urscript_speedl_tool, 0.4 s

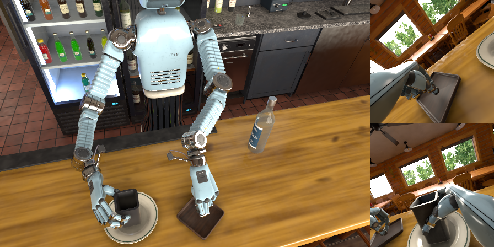R -170 783 398, 88 48 -1, 8 -16 -98, 76, tips 16 40 128, 24 133 128, 6 132 128, -12 133 122, -28 128 106. L 78 830 419, 0 100 0, -27 0 96, 0, tips 18 -80 126, 18 -96 128, 6 -72 79, -10 -65 58, -22 -62 51. Camera 864, 2 70 72, 100 -3 0

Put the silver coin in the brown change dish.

speedl(in_tool([0.000, 0.000, 0.000, 0.00, 0.00, 0.00]), a=5) # right
rq_move(0) # right
set_thumb([0.000, -0.052, -0.006]) # right
set_index([0.000, 0.054, -0.002]) # right
set_middle([0.000, 0.056, -0.002]) # right
set_ring([0.000, 0.047, 0.000]) # right
set_little([-0.002, 0.069, -0.012]) # right
speedl(in_tool([0.000, 0.000, 0.000, 0.00, 0.00, 0.00]), a=5) # left
rq_move(222) # left
set_thumb([-0.002, 0.046, 0.004]) # left
set_index([-0.005, -0.050, -0.002]) # left
set_middle([0.000, 0.002, 0.004]) # left
set_ring([0.001, 0.005, 0.018]) # left
set_little([0.000, 0.003, 0.015]) # left
